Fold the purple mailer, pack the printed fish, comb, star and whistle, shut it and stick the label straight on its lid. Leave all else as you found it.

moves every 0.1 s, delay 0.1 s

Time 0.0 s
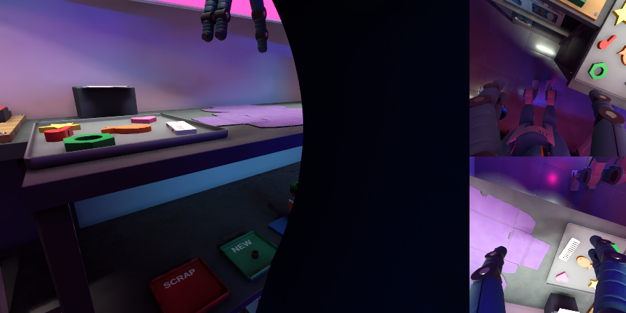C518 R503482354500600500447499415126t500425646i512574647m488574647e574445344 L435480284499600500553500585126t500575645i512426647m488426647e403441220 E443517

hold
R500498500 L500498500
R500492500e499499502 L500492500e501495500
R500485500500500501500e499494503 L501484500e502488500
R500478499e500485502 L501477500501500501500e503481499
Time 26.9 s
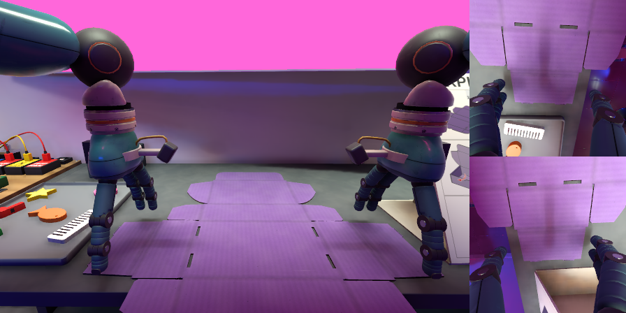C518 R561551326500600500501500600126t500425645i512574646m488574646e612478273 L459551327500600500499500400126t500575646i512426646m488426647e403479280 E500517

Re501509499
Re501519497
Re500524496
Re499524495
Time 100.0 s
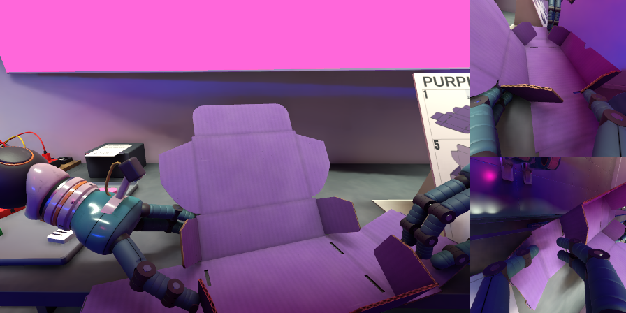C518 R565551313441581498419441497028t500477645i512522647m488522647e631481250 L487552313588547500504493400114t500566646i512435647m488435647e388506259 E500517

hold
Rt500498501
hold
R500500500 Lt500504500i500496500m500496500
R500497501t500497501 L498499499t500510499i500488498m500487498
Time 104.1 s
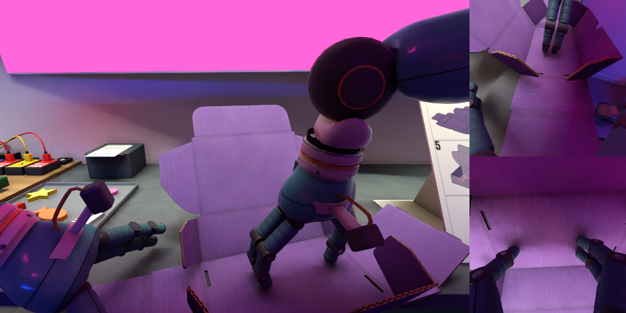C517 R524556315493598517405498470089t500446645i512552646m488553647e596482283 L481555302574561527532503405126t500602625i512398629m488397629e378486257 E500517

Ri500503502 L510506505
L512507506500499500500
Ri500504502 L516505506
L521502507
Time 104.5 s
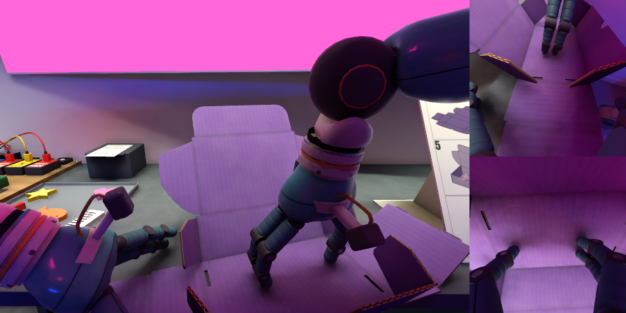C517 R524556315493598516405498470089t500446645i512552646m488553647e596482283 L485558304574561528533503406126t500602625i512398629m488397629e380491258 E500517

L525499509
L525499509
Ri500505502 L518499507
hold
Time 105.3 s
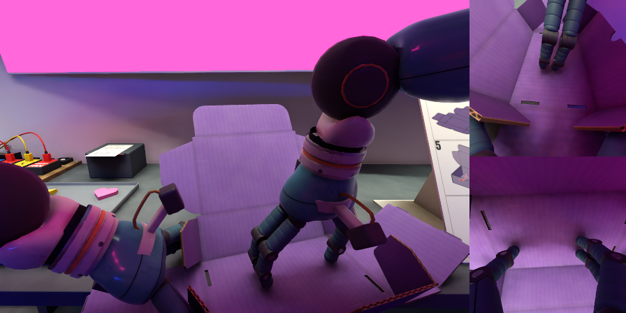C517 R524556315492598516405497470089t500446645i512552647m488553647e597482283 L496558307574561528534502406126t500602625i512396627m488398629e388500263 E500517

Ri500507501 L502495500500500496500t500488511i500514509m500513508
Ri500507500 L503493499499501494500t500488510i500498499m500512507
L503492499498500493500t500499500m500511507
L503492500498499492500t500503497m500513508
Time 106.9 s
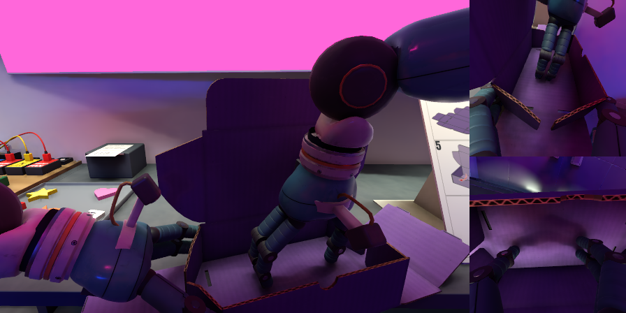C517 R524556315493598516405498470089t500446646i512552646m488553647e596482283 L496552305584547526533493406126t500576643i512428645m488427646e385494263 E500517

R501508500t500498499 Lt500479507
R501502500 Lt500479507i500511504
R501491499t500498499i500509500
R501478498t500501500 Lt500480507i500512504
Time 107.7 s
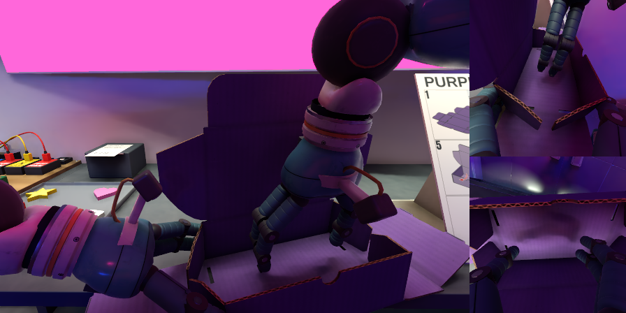C518 R524549314494598517404500471092t500446645i512557647m488553647e597477283 L497551305585546527533493406126t500579643i512430646m488429646e385494262 E500517

hold
Rt500499500
R501492499499501500500t500507500i500491500m500492500 L500504499499501501500t500480507i500512504m500540504
R501477498499502500500t500511500i500488500m500489500 L499504500499502501500
R506470499499503502500t500511500i500488500m500489500 L501504499499503500500
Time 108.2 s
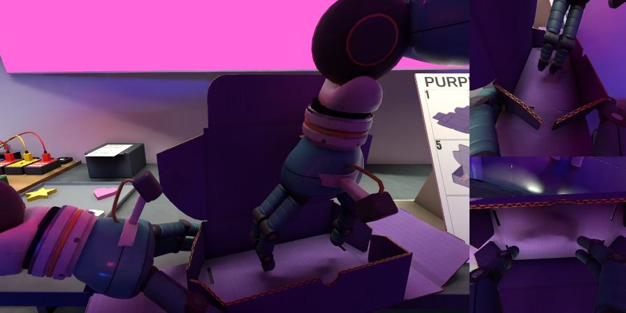C518 R524547314495598516404500471088t500447645i512552647m488551647e597477283 L497552305585546526533493406126t500579642i512430646m488429646e385494263 E500517

R513475501497503504500t500507500i500488500m500489500 L500505500499504500500
R521480502495504506500t500505500i500488500m500488500 L494504505499505501500i500513503m500540504e531446532
R529485503493505508500t500504500i500488500m500488500 L490503509499505502500e531452527
R534489503492506510500t500508500i500488500m500488500 L490503509499507501500e527466519
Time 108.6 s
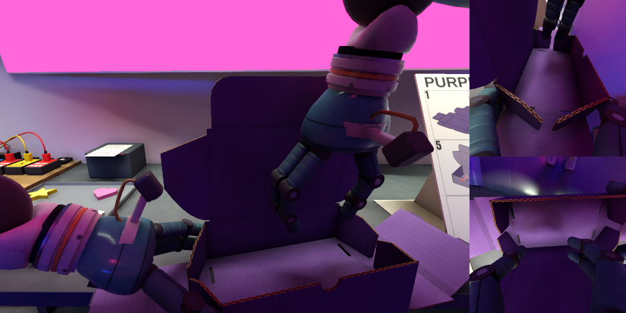C518 R529536314490599513403493476062t500458645i512537647m488537647e604471279 L496552306586546522528494404126t500580642i512431647m488430646e393477273 E500517

R536492500491507512500t500512500i500490500m500493500 L491504508499508501500e522479514
R536490498492507512500t500512500i500495500m500494500 L490503508499509501500e519484511
R537493496493507512500i500499500m500499499 L492503508499509501500e517490509
R537495495494507513500t500508498i500492498m500490498 L492503508499508501500e515493507
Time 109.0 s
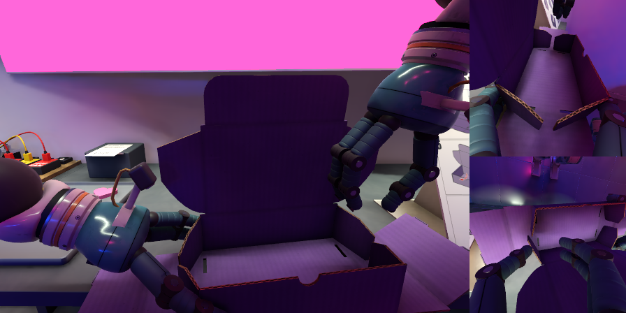C518 R544531313474597503404475488039t500469645i512525647m488526647e619469268 L493551310588546512517494402126t500581642i512432647m488431646e402466280 E500517

R538501495495506513500t500503500i500498500m500498500 L493503507499507501500e513496506
R537509495497505513500t500508498i500494499m500494499 L495503505499506501500e509500505
R536515497499504514500t500516495i500489497m500489497 L495503504499505500500e505502503
R534518499500502514500t500500501i500502501m500502501 L496503503499504500500i500512504m500540504e503503501
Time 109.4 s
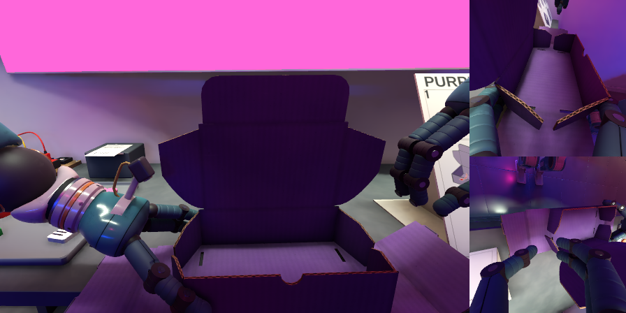C518 R560531311456590500410456499028t500476645i512521646m488521646e630469253 L491551312588546503507494400126t500581642i512432647m488431647e407464282 E500517

R526522500500501512500m500505501 L497503501499502501500
R517524500500500510500
R510524500499500508500 L499504499
R505518500500500506500
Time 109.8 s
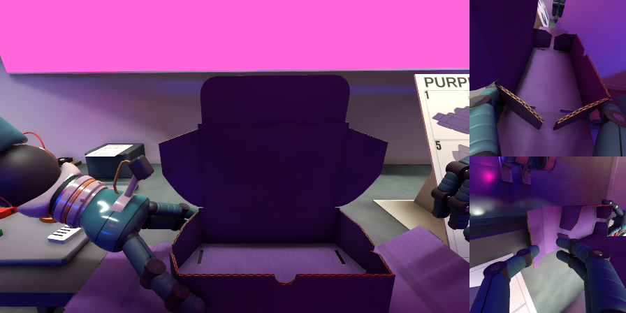C518 R572540311440580501420440500027t500477645i512522647m488522646e635473245 L490552313589547501504494400126t500581642i512432647m488431647e407464282 E500517

R502510500
hold
hold
R500501500
R504505500500500502500e500500500 Lt500482507i500508502m500530504
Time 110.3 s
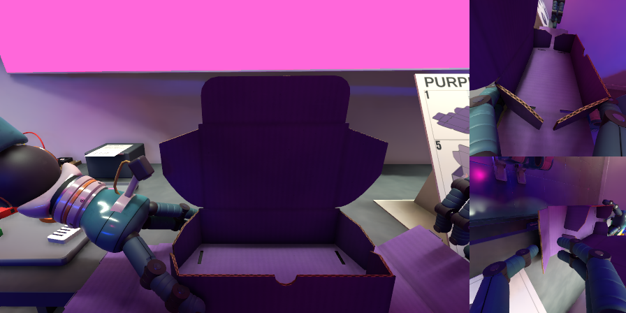C518 R573544311436577501423436500029t500476646i512523647m488523646e635477244 L490552313589547501504494400126t500581641i512432647m488431647e407464282 E500517

R507510499500501504500 Lt500484506i500504501m500526504e498503500
R501513500 Lt500486506i500501500m500523504
R491514500 Lt500487506i500499500m500521504e497504499
R485510501500500498500 Lt500488506i500499500m500520504
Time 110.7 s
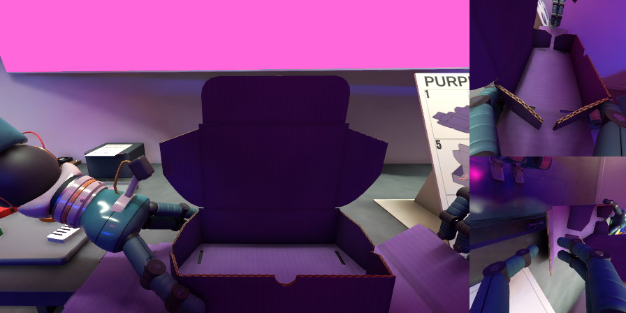C518 R574548311433574501426433501029t500476646i512523647m488523646e635478244 L490552313588547500504494400126t500581641i512430647m488430646e407465282 E500517

R484508500500500496500 Lt500489505i500499500m500519504
R486505500500500495500
R488503500500500496500 Lt500489505m500518504
R493502501500500497500 Lt500490505
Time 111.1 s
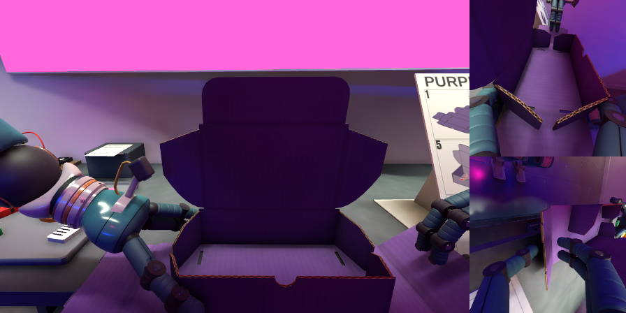C518 R568551311437577501423437501029t500476646i512523647m488523646e633480247 L490552313588547500503493400126t500582641i512428646m488429646e406466281 E500517

hold
Li500500499m500518504
hold
Rt500504500i500495500m500496500
Rt500505500i500494500 Lt500490504i500497499
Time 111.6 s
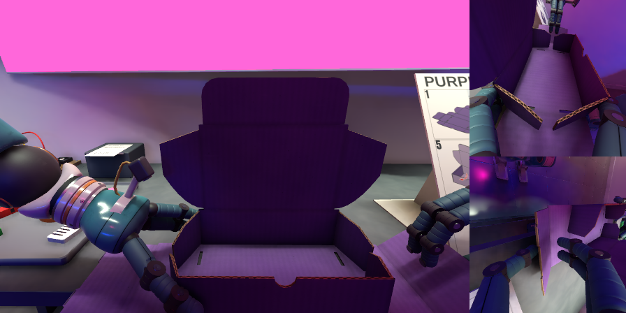C518 R566552311439579501421439501029t500476646i512523647m488523646e633480248 L490552313588547500503493400126t500582641i512428645m488429646e406466281 E500517

Rt500505500i500494500m500496500
Rt500505500i500494500m500496500
Rt500505500i500494500m500496500
Rt500505500i500494500m500496500
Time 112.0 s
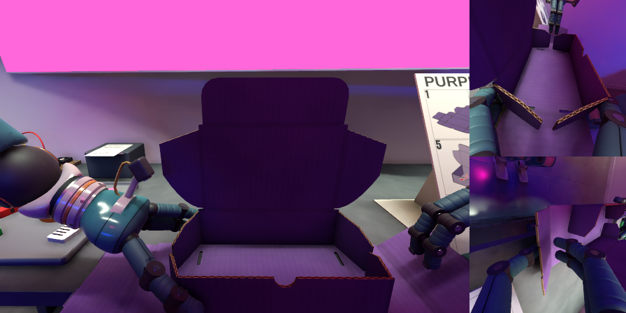C518 R566552311439579501421439501018t500482646i512516647m488518646e633480248 L490552313588547500503493400126t500581641i512425644m488429646e406466281 E500517

Rt500505500i500494499m500496500
Rt500505500i500494499m500496500
Rt500505500i500494500m500496500
Rt500505500m500496500
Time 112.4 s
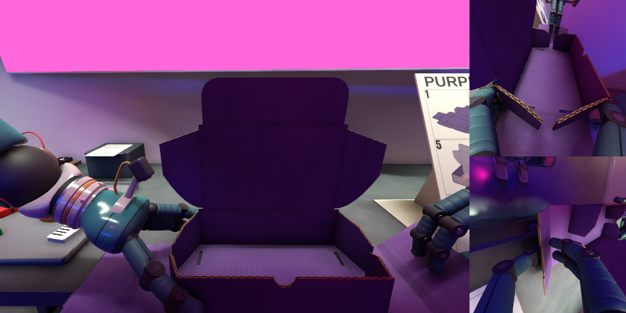C518 R566552311439579501421439501006t500488646i512509646m488514646e633480248 L490552313588547500503493400126t500581641i512425644m488429646e406466281 E500517

Rt500501500i500501500m500496500
Rt500500499i500501499m500495500
Ri500500499m500495500
Rm500495500
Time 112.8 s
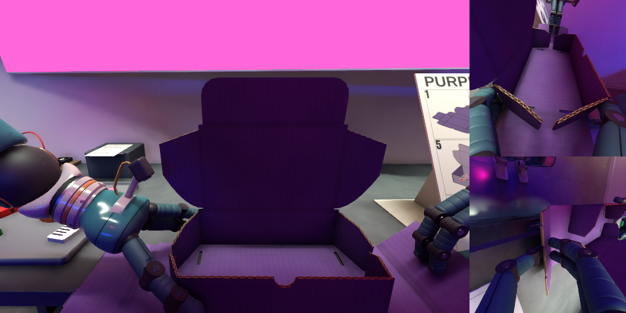C518 R566552311439579501421439501002t500490646i512509647m488509646e633480248 L490552313588547500503493400126t500581641i512425644m488429646e406466282 E500517

Rt500506498i500496499m500497499
Rt500516493i500489495m500491495
Rt500524487i500483491m500484491
Rt500524486i500481490m500482490
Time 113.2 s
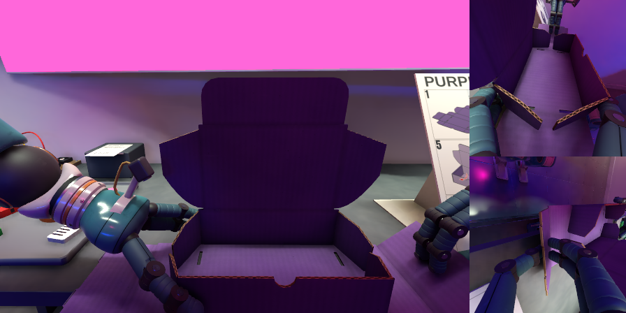C518 R566552311439579501421439501000t500491645i512507646m488507647e633480248 L490552313588547500503493400126t500581641i512425644m488429646e406466282 E500517

Rm500481490
Rt500523486
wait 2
R495498499499500486500
R490496499499499471500
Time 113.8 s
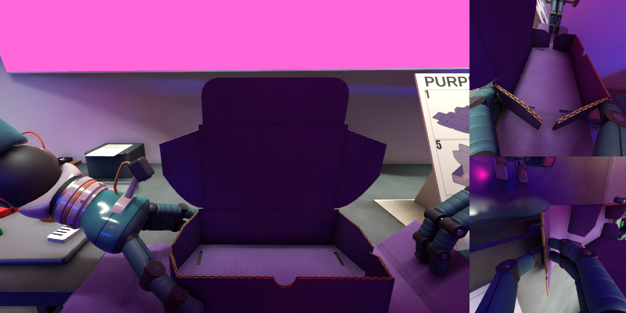C518 R566552311438579501421438501000t500493645i512507646m488507646e633480248 L490552313588547500503493400126t500581641i512425644m488429646e406466281 E500517

R486497500499499465500
R486499500499500463500
R484502500499500459500e456493553
R482504500499500456500
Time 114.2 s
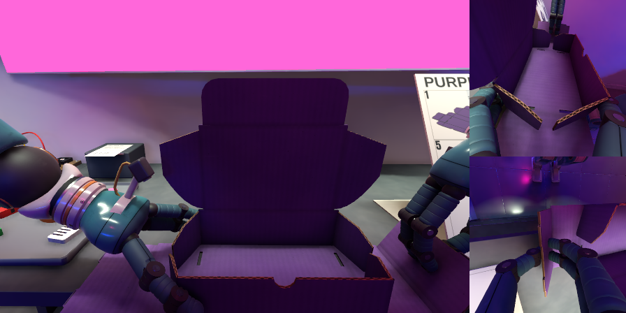C517 R563550311480598500402480501000t500492645i512506645m488506646e625473261 L490552313588547500503493400126t500581641i512425644m488429646e406466282 E500517

R483504501500500463500
R486504501500500472500
R490500501500500482500
R491495501500500489500
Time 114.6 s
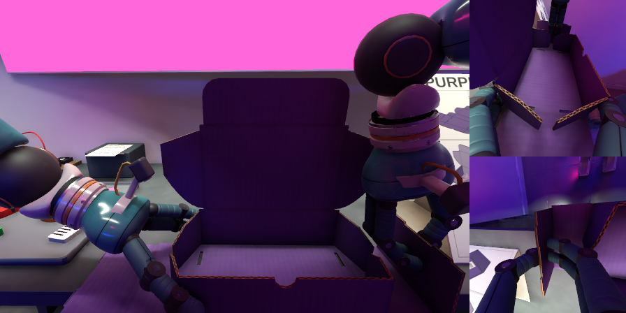C517 R557549311533594500406533502000t500491645i512506645m488506645e602473281 L490552313588547500503493400126t500581641i512425644m488429646e406466282 E500517

R490490500499500494500
R488487500499500496500
hold
R496498500
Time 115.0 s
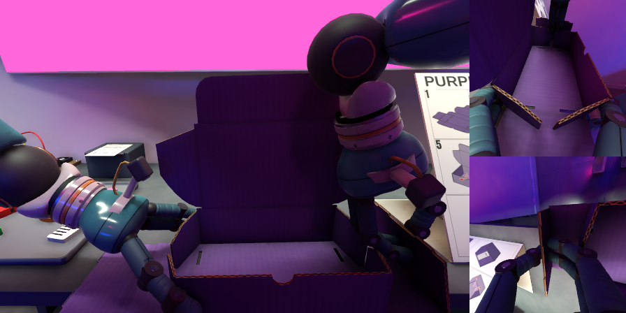C518 R553545311544590500410544502000t500491645i512506645m488506645e594472285 L489552313588547500503494400126t500582641i512425644m488429646e406465281 E500517

hold
R497500499
R496499499
R492493499500500502500
R486487500500500503500
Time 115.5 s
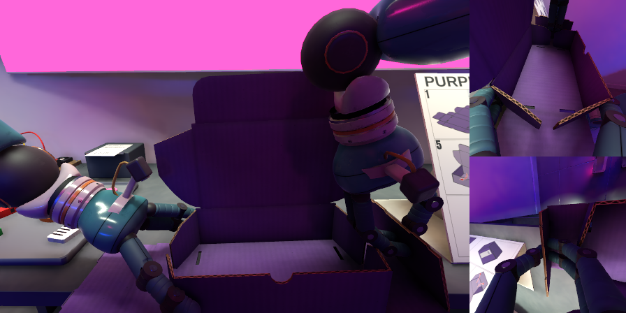C518 R553544311544590499410544502000t500492645i512506645m488506645e593471285 L489552313588547500503494400126t500582641i512425644m488429646e406465281 E500517

R482484500499499504500
R479485499499499506500 Li500502501m500518504
R478488499499500508500
R480491499500500508500t500523487i500480489m500480489 Li500505502
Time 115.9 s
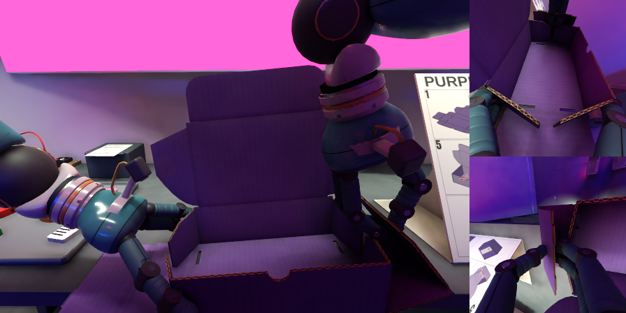C518 R547538311540592500408540502000t500492644i512506646m488507646e591469286 L489552313588547499503494400126t500585639i512423643m488428645e406466281 E500517

R487495500 Lt500489506i500506503m500519505
R495498500t500521488 Lt500491505i500499500
R499500500499500501500
hold
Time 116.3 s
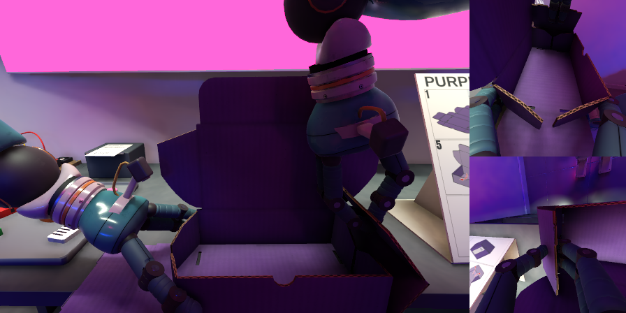C518 R542536311533594500406533502000t500493644i512507646m488507646e591468286 L489552313588547500503493400126t500582641i512427645m488429646e406465281 E500517

hold
R511497499500500509500t500516492i500484492m500484492
R522495499500500518500t500506498i500494498m500494498e548495475
R531500499500500525500t500499500i500501500m500501500e561498462
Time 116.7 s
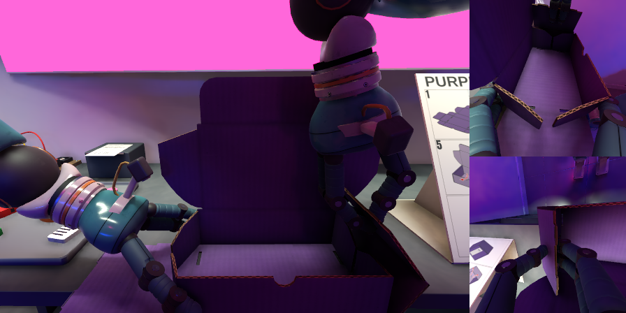C518 R543536311528596499404528502000t500493644i512507646m488507646e595468284 L490552313588547500503493400126t500583641i512425645m488429646e406465281 E500517

R531503499500500528500t500498500i500502500m500502500e561502455
R524489497500500524500t500497499i500503499m500503499
R516471495501500521500t500497499i500504499m500504499 Lm500517504
R516471491500500526500t500487500i500513500m500513500 L499500501
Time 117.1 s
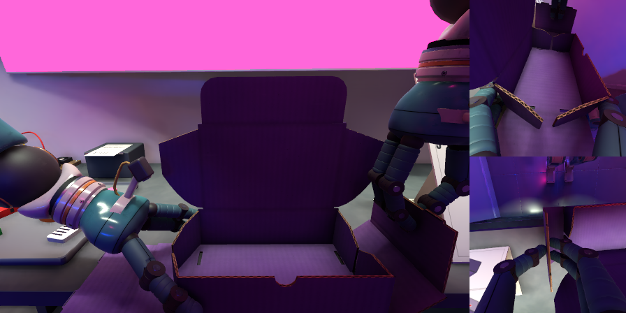C518 R554534311491600500400491502002t500490644i512509646m488509647e619467267 L490552313588547500503493400126t500583641i512425645m488429646e406465282 E500517

R524483487499500533500t500484501i500517500m500517500
R531499486500500537500
R532513488501500538500t500493501i500508500m500508500
R530529493500500537500
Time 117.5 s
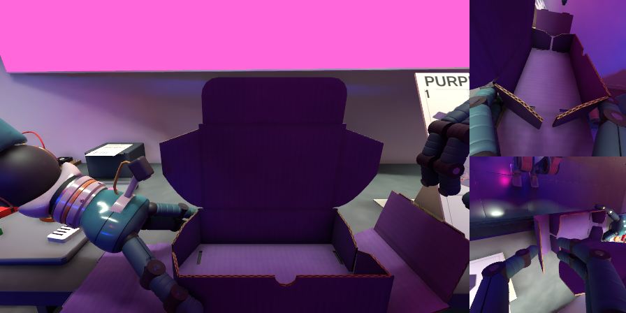C518 R563525306448585500415448501032t500475645i512524646m488524646e634465245 L490552313588547500504493400126t500582641i512425645m488429646e406465282 E500517

R526539498501500533500
R514541499501500524500t500499500
R503535499501500515500e497541500
R498520499501500507500e497526500
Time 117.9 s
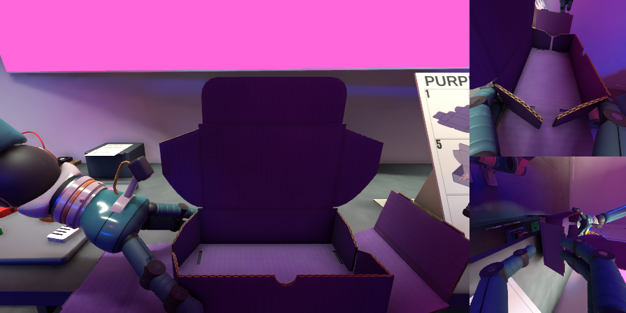C518 R573539304415552501448415501037t500473645i512527646m488527646e638479237 L490552313588547500504493400126t500582641i512425645m488429646e406465281 E500517

R498507499
hold
hold
R488505503499499499500e497510503
